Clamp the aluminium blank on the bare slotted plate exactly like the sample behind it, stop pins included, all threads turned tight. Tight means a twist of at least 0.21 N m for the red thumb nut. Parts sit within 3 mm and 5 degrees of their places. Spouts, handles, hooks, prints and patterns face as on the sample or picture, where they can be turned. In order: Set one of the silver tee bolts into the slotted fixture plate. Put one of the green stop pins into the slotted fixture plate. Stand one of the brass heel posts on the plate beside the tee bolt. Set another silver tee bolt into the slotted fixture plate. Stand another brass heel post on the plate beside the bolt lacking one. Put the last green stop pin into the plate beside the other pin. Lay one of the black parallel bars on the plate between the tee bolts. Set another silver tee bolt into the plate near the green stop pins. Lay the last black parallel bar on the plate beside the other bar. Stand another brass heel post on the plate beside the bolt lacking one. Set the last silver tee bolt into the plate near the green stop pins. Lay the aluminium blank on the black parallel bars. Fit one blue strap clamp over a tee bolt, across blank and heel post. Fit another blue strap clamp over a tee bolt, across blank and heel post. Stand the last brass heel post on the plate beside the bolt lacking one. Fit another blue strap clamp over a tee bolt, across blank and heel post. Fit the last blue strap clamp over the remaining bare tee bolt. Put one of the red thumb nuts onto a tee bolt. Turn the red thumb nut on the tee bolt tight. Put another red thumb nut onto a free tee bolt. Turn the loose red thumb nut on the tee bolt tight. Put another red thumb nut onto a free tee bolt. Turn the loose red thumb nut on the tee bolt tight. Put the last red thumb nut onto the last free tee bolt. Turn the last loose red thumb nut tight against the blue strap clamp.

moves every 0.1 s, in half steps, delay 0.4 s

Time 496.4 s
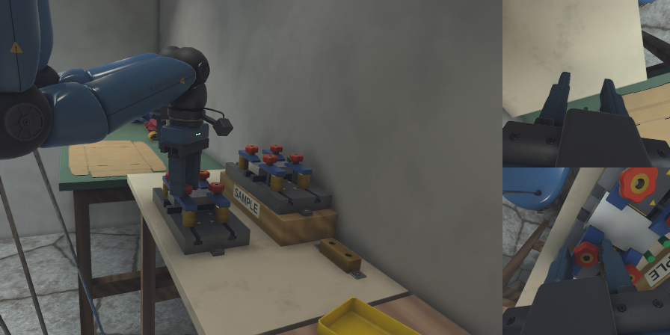C515 R470559419500600500538500593040e431516351 L447557495500600500400500507040e384516449

R500500500500472500500
R500500500500480500500
R500498500500474500500
R500496500500482500500
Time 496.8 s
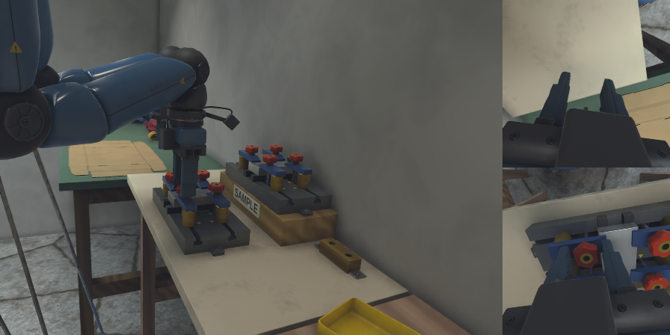C515 R470559419500600500446500584040e431516351 L447557495500600500400500507040e384516449

R500492500500504500500
R500492500500550500500
R500494500500594500500
R498494500500614500500
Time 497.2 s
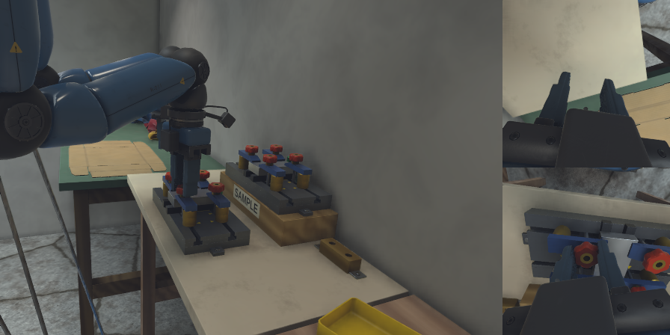C515 R470559419500600500428500570030e431516351 L447557495500600500400500507040e384516449

R498494500500618500500
R498494500500618500500
R500494500500618500500
R500494500500618500500
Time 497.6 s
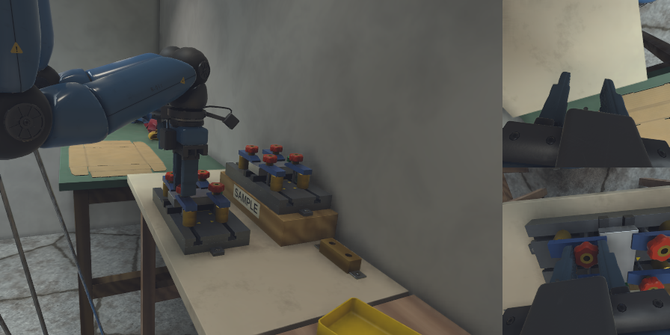C515 R470559419500600500457500590030e431516351 L447557495500600500400500507040e384516449

R500494500500618500500
R500494500500616500500
R500494500500616500500
R498494500500618500500
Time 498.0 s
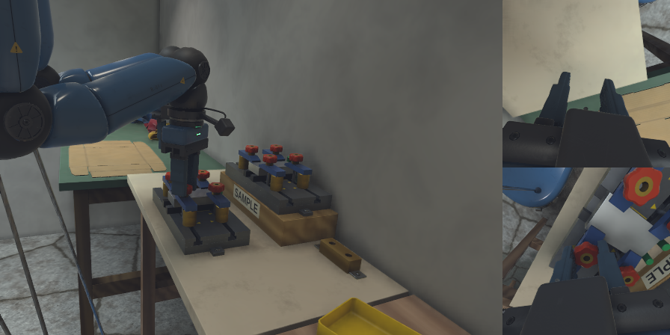C515 R470559419500600500544500590030e431516351 L447557495500600500400500507040e384516449

R498494498500618500500
R498494498500618500500
R498494498500618500500
R498494500500618500500
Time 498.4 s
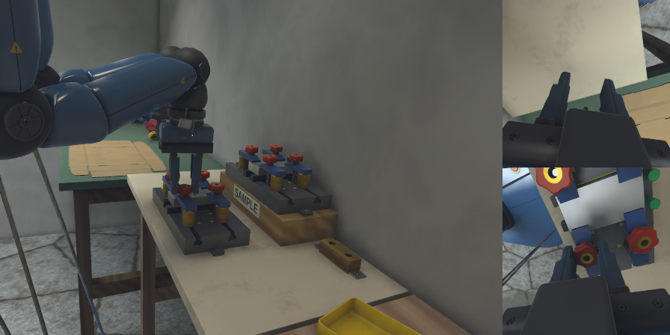C515 R470559419500600500594500533030e431516351 L447557495500600500400500507040e384516449

R498494500500616502500
R500494500500616502500
R498494500500618502500
R498494500500618500500
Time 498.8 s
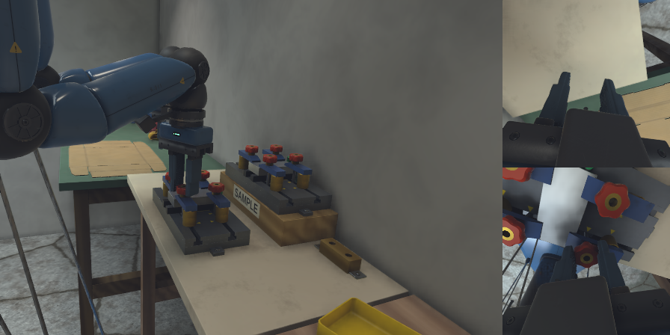C515 R470559419500600500578500438030e430516351 L447557495500600500400500507040e384516449

R498494500500618500500
R498494500500618500500
R498494500500618500500
R498494500500618500500
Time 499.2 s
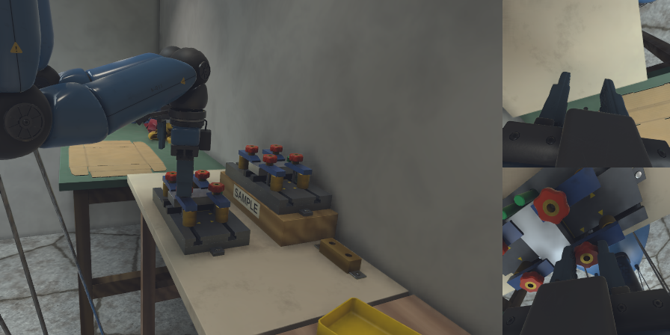C515 R471559419500600500500500400030e431516351 L447557495500600500400500507040e384516449

R498494500500610500500
R498494500500568500500
hold
hold
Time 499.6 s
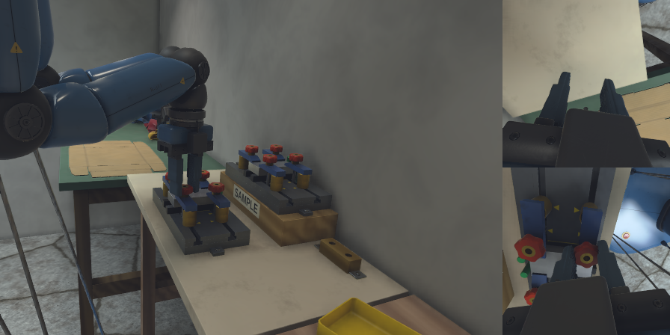C515 R470559419500600500429500429030e430516351 L447557495500600500400500507040e384516449

hold
R498494500500550502500
R498494500500592502510
R498494500500568500500
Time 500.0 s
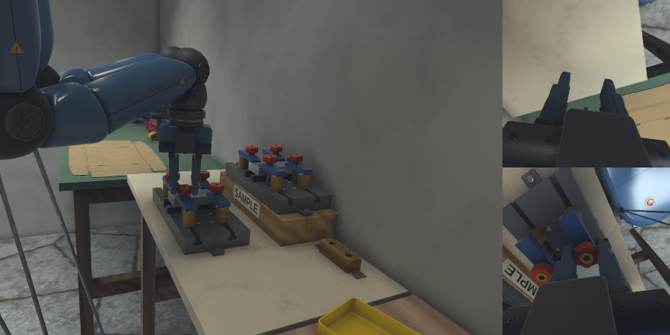C515 R470559419500600500401500485030e431516351 L447557495500600500400500507040e384516449

R498494500500516500500
R498494500500454500500
R500500498500406500500
R500502498500386502500
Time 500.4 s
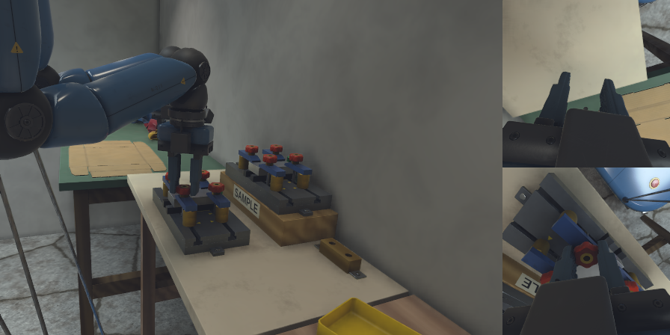C515 R470559419500600500401500511030e431516351 L447557495500600500400500507040e384516449

R500502498500384502500
R500502500500384500500
R500500500500382500500
R500500500500382500500
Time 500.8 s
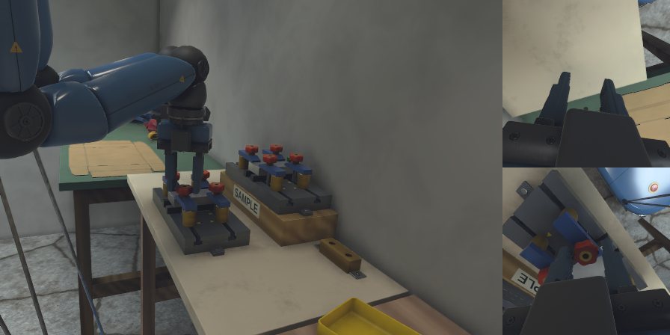C515 R470559419500600500400500493040e431516351 L447556495500600500400500507040e384516449

R500500500500384500500
R500500500500382500500
R500500500500382500500
R500502500500382500500
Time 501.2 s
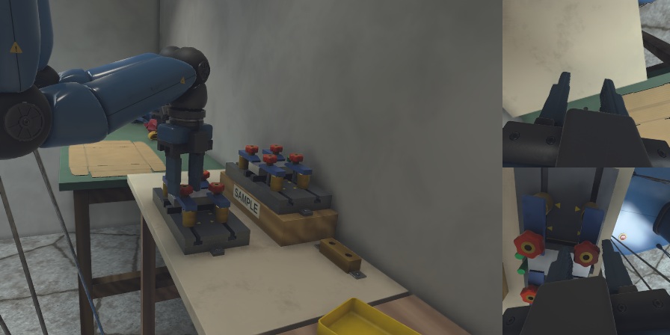C515 R470559419500600500443500418040e431516351 L447557495500600500400500507040e384516449

R500502498500384500500
R500500498500382500500
R500500500500382500500
R500500500500382500500
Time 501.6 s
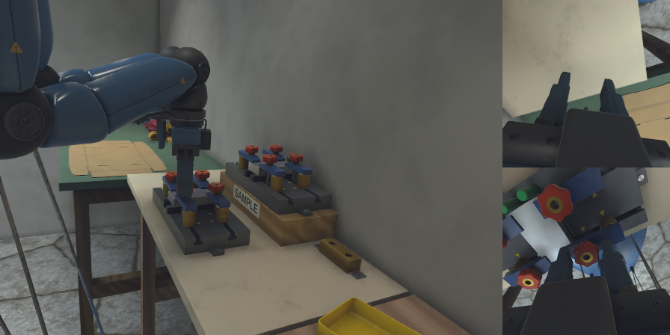C515 R470559419500600500528500404040e431516351 L447557495500600500400500507040e384516449

R500500500500384500500
R498500500500384500500
R498500500500390500460
R500500500500430500500
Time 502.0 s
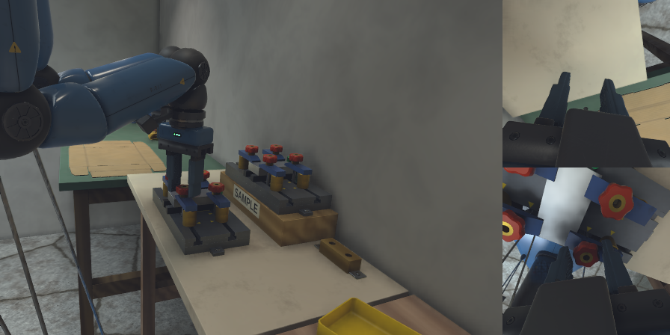C515 R470560419500600500593500462040e430516351 L447557495500600500400500507040e384516449

R500500500500472500500
R500500500500480500500
R500498500500474500500
R500496500500482500500
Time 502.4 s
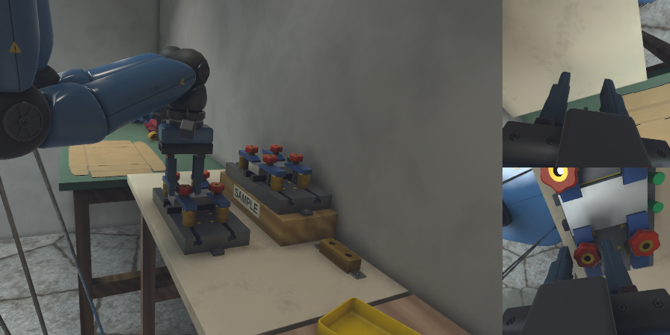C515 R470560419500600500593500538040e430516351 L447557495500600500400500507040e384516449

R500492500500504500500
R500492500500550500500
R500492500500594500500
R500492500500614498500
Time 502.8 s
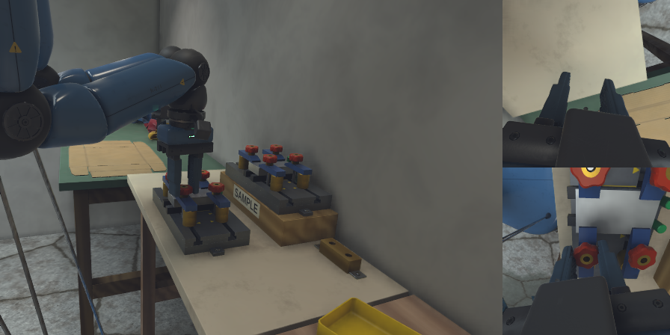C515 R470560419500600500576500565030e430516351 L447557495500600500400500507040e384516449

R500492500500618498500
R500492500500618498500
R500492500500618500500
R500492500500618500500
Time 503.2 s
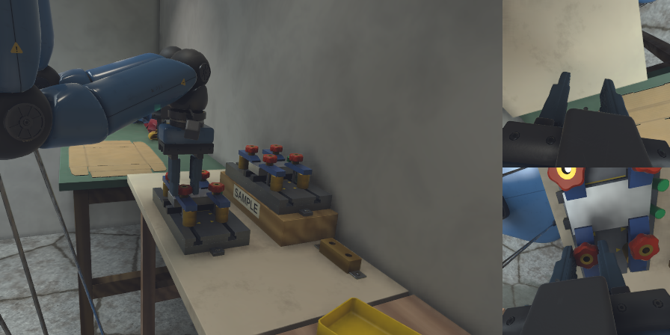C515 R470560419499600500594501535030e431516351 L447557495500600500400500507040e384516449

R498492500500618498500
R498492500500618500500
R498492500500618500500
R498492500500618500500
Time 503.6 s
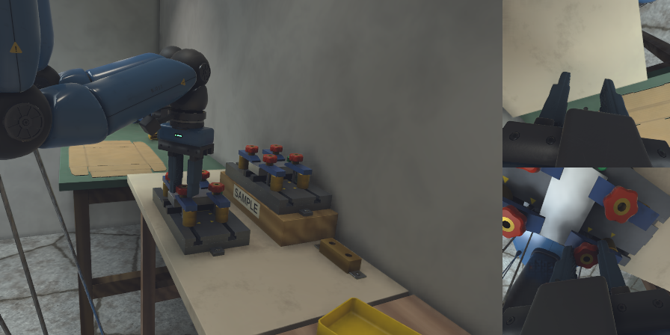C515 R470560419499600500586501448030e430516351 L447557495500600500400500507040e384516449

R498500500500470500500
hold
hold
hold
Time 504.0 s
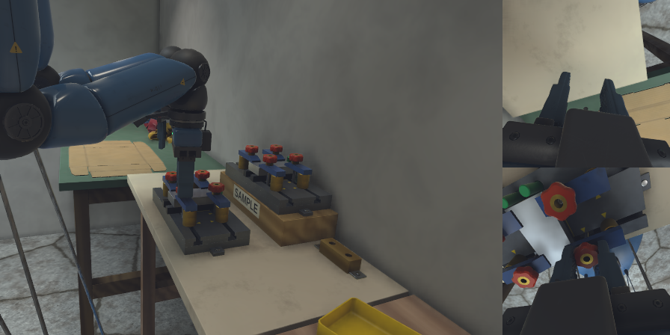C515 R470560419500600500514500401030e430516351 L447557495500600500400500507040e384516449

hold
R500500500500528500500
R500502500500560500500
R500502500500574500500
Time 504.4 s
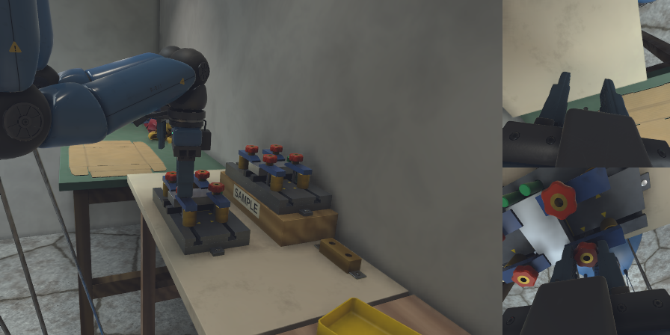C515 R470560419500600500526500403029e431516351 L447556495500600500400500507040e384516449

R500502500500570500500
R500502500500546500500
hold
R500500500500508500500
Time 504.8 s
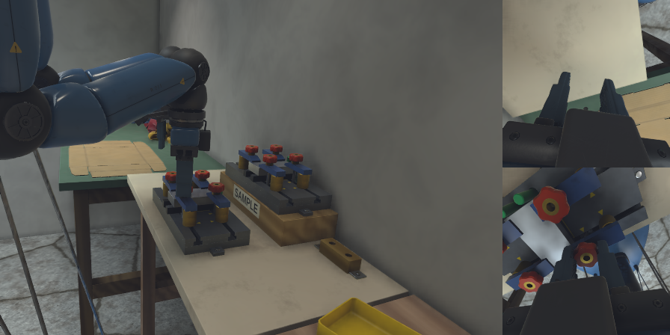C515 R470560419500600500506500400029e431516351 L447557495500600500400500507040e384516449

hold
hold
R500500500500504500511
hold
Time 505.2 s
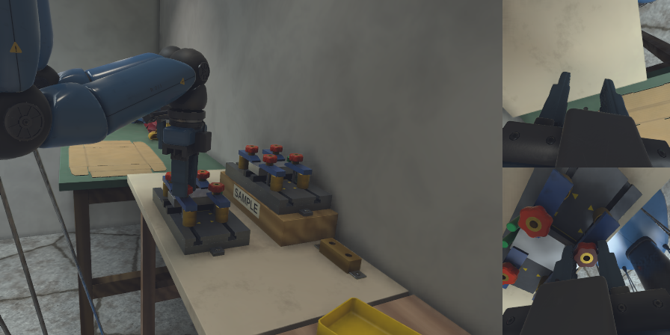C515 R470560419500600500474500403030e431516351 L447557495500600500400500507040e384516449

hold
hold
R500498500
R500482498
R499460494502498500540
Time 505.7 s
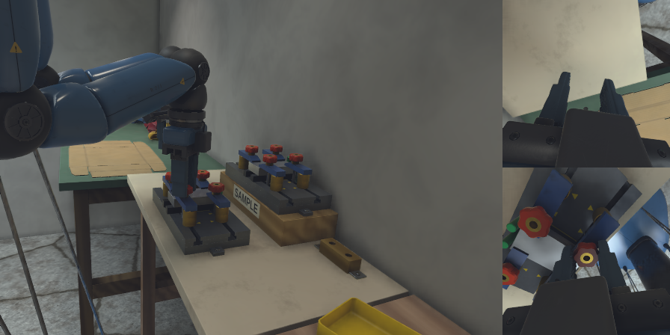C515 R470560419500600500473500404038e431516351 L447557495500600500400500507040e384516449

R502440471509490493540
R502432445514480488539
R501454423509472491500
R500482417499470496500
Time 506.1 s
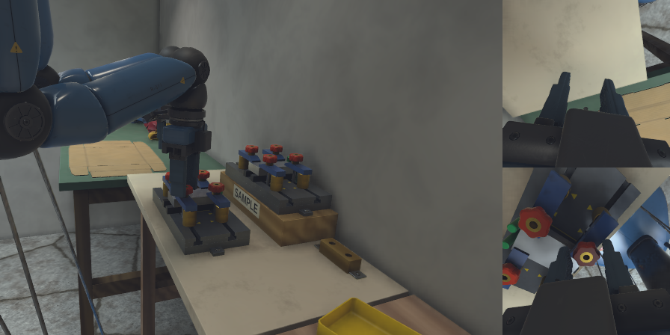C515 R470559419500600500472500404041e431516351 L447557495500600500400500507040e384516449

R501496437497478496500
R501500464499486496500
R500500484
R499500494
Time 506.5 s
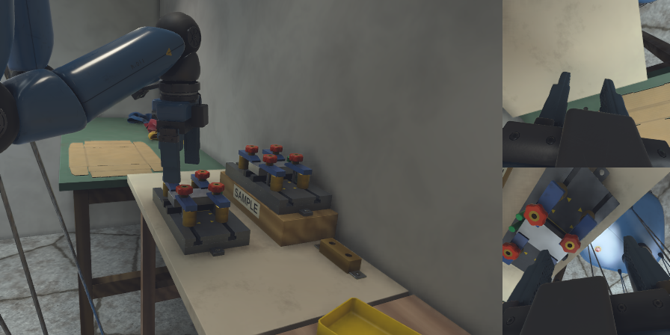C515 R471546408505600508486508401094e424515342 L447557495500600500400500507040e384516449

R500500498500500500500
hold
hold
hold
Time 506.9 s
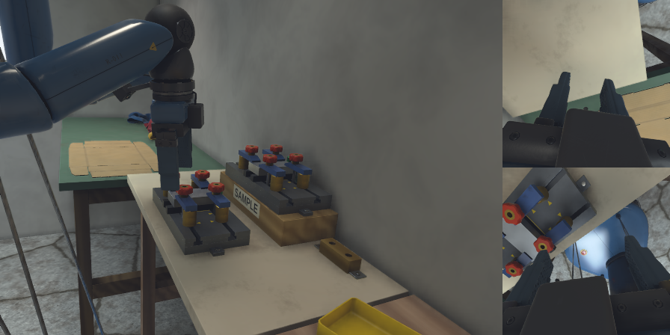C515 R471545399507599508498508400094e418514337 L447557495500600500400500507040e384516449

hold
hold
R500500500
hold
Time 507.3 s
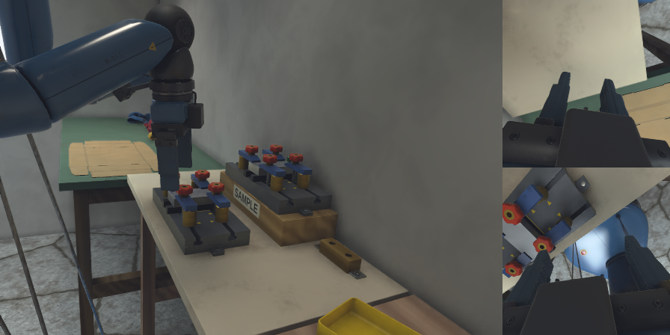C515 R471545398507599508498508400094e418514337 L447556495500600500400500507040e384516449

hold
hold
hold
hold
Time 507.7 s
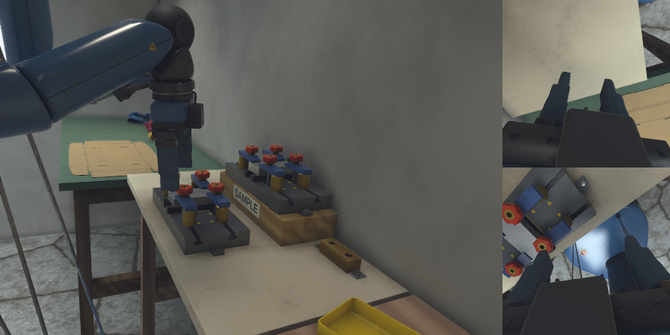C515 R471545399507599508498508400094e418514337 L447557495500600500400500507040e384516449

hold
hold
hold
hold
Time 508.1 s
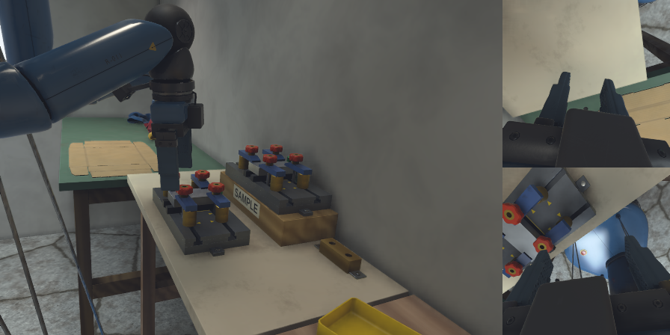C515 R471545398507599508498508400094e418514337 L447557495500600500400500507040e384516449

done
